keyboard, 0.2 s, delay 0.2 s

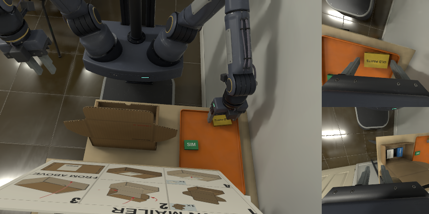R -291 606 460, 22 97 -6, 97 -23 -4, 31. L 279 862 454, 0 100 0, 99 0 12, 86. Base. Camera 890, 5 87 50, 100 -6 0

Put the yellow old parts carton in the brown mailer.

L> d1 x29
